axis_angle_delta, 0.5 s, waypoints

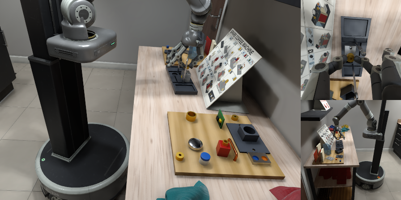R 521 222 909, -4 -2 -100, -90 -42 4, 18, tips 0 -23 175, 30 103 173, 0 19 177, -30 94 176. Base. Camera 643 -781 1329, -24 80 -55, 94 34 8

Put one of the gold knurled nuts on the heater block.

position: 0.0 0.0 -1.0; gripper: 0.3; thumb: 0.0 2.1 -0.9; index: 0.0 0.5 -0.3; middle: 0.0 -3.3 -1.6
base: 0.0 0.0 0.0
